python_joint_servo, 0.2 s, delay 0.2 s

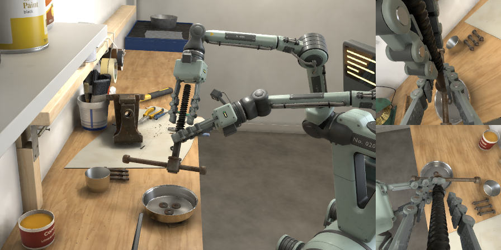R joints 147 -8 126 72 65 85 -67, 642 -341 229, 49 30 -82, 37 -92 -12, 40. L joints 133 -16 -119 67 -99 31 -146, 670 -320 181, 76 -51 -40, -64 -50 -59, 18. Torso joints 253. Camera 1445 455 678, -67 -64 -39, -71 71 5
right.servo_j([2.572, -0.148, 2.207, 1.264, 1.136, 1.477, -1.161])
right.gripper.move(0.040)
left.servo_j([2.329, -0.273, -2.074, 1.164, -1.721, 0.542, -2.541])
left.gripper.move(0.018)
torso.move(0.253)

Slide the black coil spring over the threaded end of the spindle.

right.servo_j([2.629, -0.114, 2.159, 1.199, 1.090, 1.575, -1.131])
right.gripper.move(0.046)
left.servo_j([2.336, -0.270, -2.077, 1.173, -1.736, 0.539, -2.523])
left.gripper.move(0.000)
